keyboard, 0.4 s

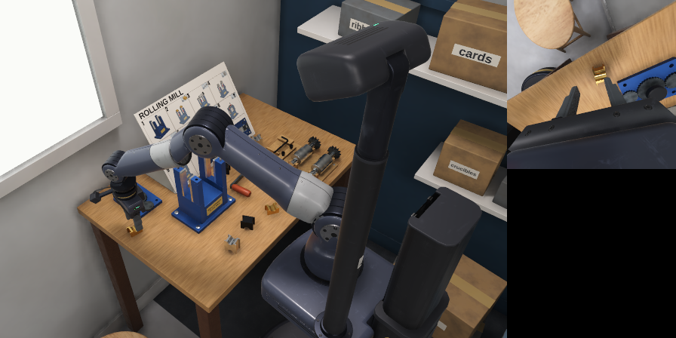R -363 1100 947, 1 100 0, -63 1 78, 49. Base. Camera 1171, 0 68 73, 100 0 0

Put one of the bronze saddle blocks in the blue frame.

> a6 f12 s1 e1
